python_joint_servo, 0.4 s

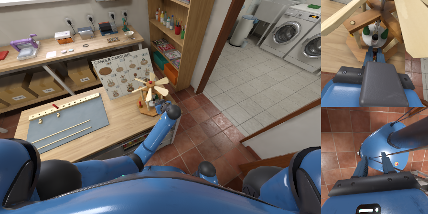R joints 1 -46 132 0 -107 -39, 82 -215 667, -35 1 -94, -58 79 22, 40. L joints -41 15 111 -47 -99 51, 536 31 883, 67 38 -64, 49 -87 0, 12. Torso joints 549. Base. Camera 102 2 1465, 58 2 -82, 3 -100 0
right.servo_j([0.011, -0.801, 2.306, 0.003, -1.861, -0.676])
right.gripper.move(0.040)
left.servo_j([-0.720, 0.255, 1.934, -0.828, -1.729, 0.895])
left.gripper.move(0.012)
torso.move(0.549)
base.move(0.000, 0.000, 0.000)

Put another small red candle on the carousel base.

left.servo_j([-0.717, 0.255, 1.927, -0.821, -1.729, 0.894])
left.gripper.move(0.000)
